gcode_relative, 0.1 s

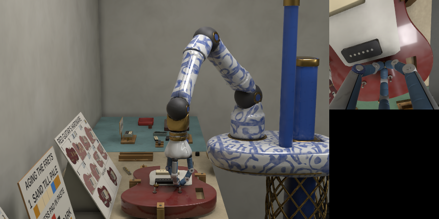R 353 379 70, 0 0 -100, -68 73 1, 5, tips 0 -9 144, 10 5 145, -10 6 145. Base. Camera 387 1869 600, 1 -98 -19, -100 -1 -1

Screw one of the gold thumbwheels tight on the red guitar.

G91 G1 X0.0 Y0.0 Z0.0 A0.4 B-0.1 C-12.5 S0.0
